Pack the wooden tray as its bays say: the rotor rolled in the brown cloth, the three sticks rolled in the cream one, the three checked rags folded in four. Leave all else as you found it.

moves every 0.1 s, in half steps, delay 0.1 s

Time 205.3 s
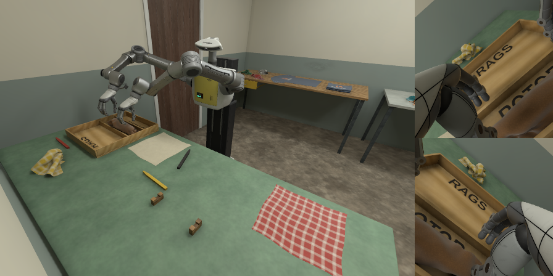C530 R342619544500600500446499416044t514520634i525581635m507581635r489582631e369539647 L382619514499600500570500571045t513480635i525419635m506419635r488418631e482535511

B541480502
B544478501
B544479501
B539481501
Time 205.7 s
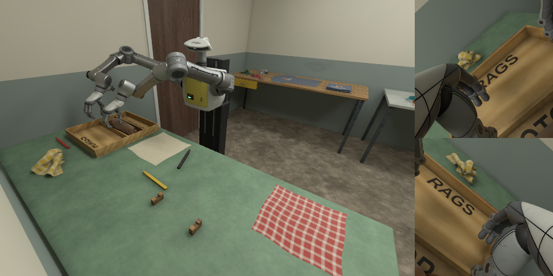C530 R324621534500600500447500416044t514520634i525581635m507581635r489582631e353539638 L364621504500600500570500572045t513480635i525419635m506419635r488418631e466536503

B531485501
B520490501
hold
hold
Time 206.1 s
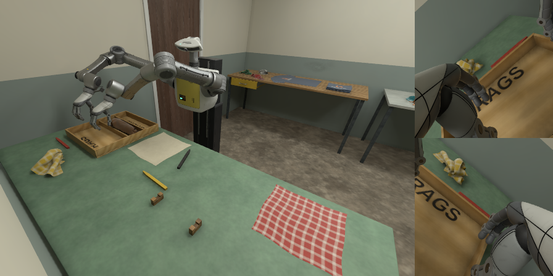C530 R312621528501600500447500415044t514520634i525581635m507581635r489582631e340539631 L352621498500600500569499572045t513480635i525419635m506419635r488418631e453535496

hold
hold
hold
hold
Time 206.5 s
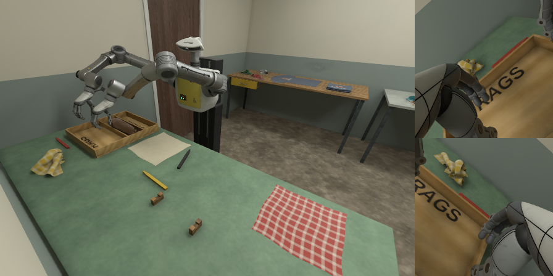C530 R314620528500600500447500415044t514520634i525581635m507581635r489582631e339539631 L354620499500600500569500572045t513480635i525419635m506419635r488418631e453535496

hold
hold
R499494482t500501500 L533492487500506500500t500499499m500501500
R489496461i500499500m500499500r500499500 L556488473500512500500t500498499i500501500r500501500
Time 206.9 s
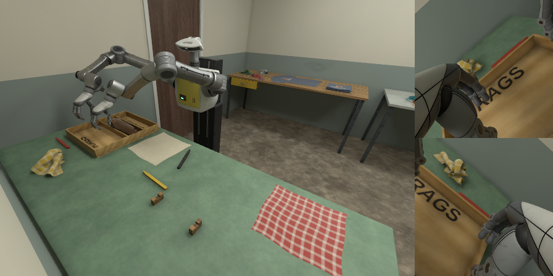C530 R313620528500600500447500415044t514520634i525581635m507581635r489582631e339539631 L354620499500600500570500572045t514480634i525419635m506419635r488418631e453535496

R488496450t500504500i500498500 L568486464500516500500t500495499
R488494453499502502500t500501500i500499500r500499500 L570486465500516500500t501492499i500504500m500501500r500502500e564478453
R487494457499502502500t500502500i500499500r500499500 L569488470500516500500t500500501i500501500m500500501e563480458
R488494460t500507499i499496500m500498500r500498500 L570488471500516500500t500497500i500503500m500502500r500502500e565486459
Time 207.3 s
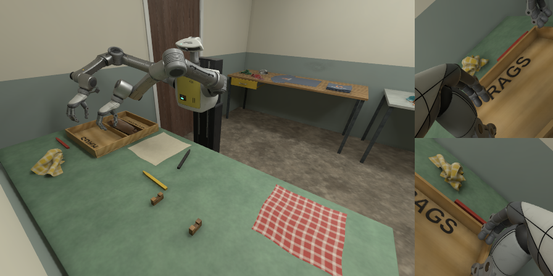C530 R310620518500600500446500416041t514523634i525579635m506580635r489581631e338540622 L367618491499600499577501563037t515474633i525422635m506420635r488420631e466530486

R488496460t500499500i500501500m500501500 L570492471501516498500t499503501i500500501r500501500e566492460
R489496459499502502500t500504500i500498500m500498500r500498500 L569494470503514500500t500501500i500501500r500501500e567494463
R491496460t500498500i501500500 L569494470501514498500m500501500
R491496463i500499500m500499500r500499500 L570494468501516498500t500499500r500501500
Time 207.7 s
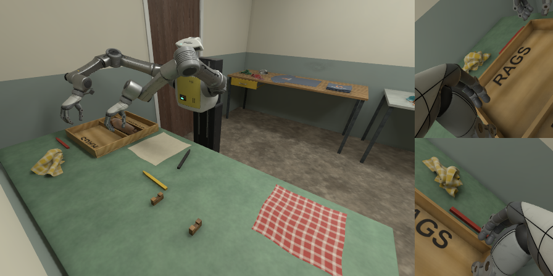C530 R307619509500600500445500416036t515526634i525578635m506579635r489578631e338542613 L382616485499600500584501554038t514476634i525423636m506422635r488421631e481527477

R490496467t500499500r500499500 L569494473500516500500t500496500i500502500r500501500
R492496468499502502500t500505500i499498500m500499500r500499500 L569496473500514500500t501492499i500505500m500501500r500502500
R493498470t500500501i500499500r500499500 L569498473501514498500t499500500i499500500m501500500e567496481
R494498472t500501500i500499500m500499500r500499500 L569498473501516498500t500502500i500499500m500501500e567494486
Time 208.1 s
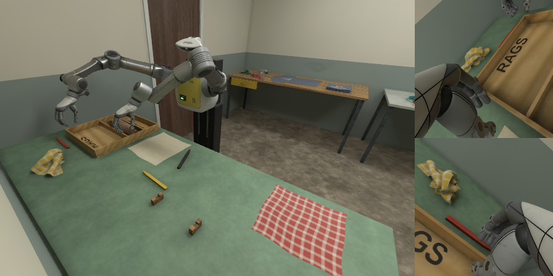C530 R304619502500600500445500417034t515527634i525576635m506578635r489577631e338545605 L396615479499600499590501544031t515471634i525426635m506423635r489423631e497527470

R495498474499502502500t500508498i500495499m500497499r500499500 L568498474500516500500i500499500m500502500r500501500e568496487
R494496475t500501500i500499500m500498500r500499500 L569498473500516500500m500501500
R496498476t500501500m500500501 L569500473501516498500t500498500i500501500
R496498479t499495501m500499501 L570500475501516498500t500493499i500503499m500501500
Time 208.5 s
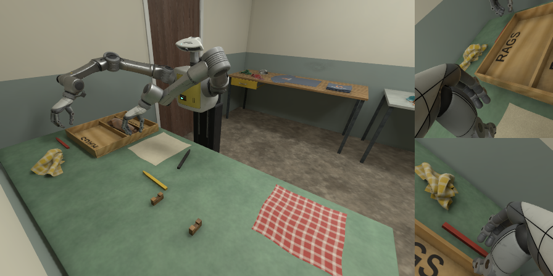C530 R302619496500600500444500417029t515530634i525574635m506576635r489576631e339547599 L410615473499600499594501533034t515474634i525425635m507424635r489424631e513526468

R496498482m500499500 L568500477500516500500t500499500i500501500m500500501
R496500482499502502500 L568504477500516500500t500502500i500499500m500501500e556490506
R497502480 L568506477501518498500e552492508
R496502482 L568506477501518498500e558504504
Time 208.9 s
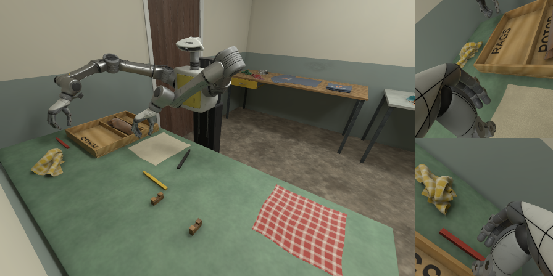C530 R301619491500600499444499417032t515526634i525575635m506575635r489576631e340549595 L425616468499600499598501521031t515472634i525426635m507424635r489424631e528525468

R497504485500502500500 L568510477501518498500e560516501
R498504483 L567512479500518500500e560520501
R497504485 L569514480500518500500e554514506
R497506485 L569516480500518500500e549514508
